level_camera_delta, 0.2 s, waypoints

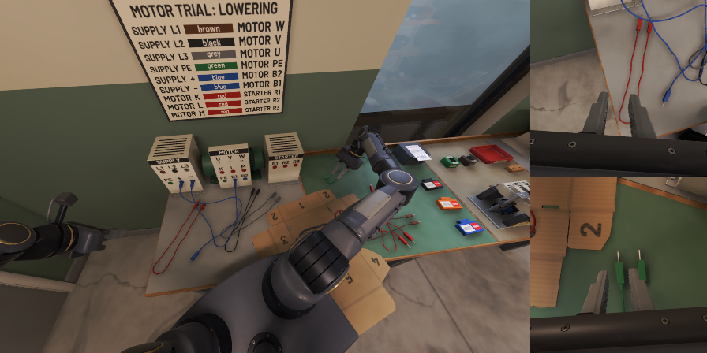R 356 685 556, -40 88 -25, -53 0 85, 24. L -434 504 193, 10 88 45, 98 0 -22, 24. Base. Head -31 52. Camera 749, 0 78 62, 100 0 0

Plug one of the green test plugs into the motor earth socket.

R498508500500500499500 L500500499 B500500500 E502499
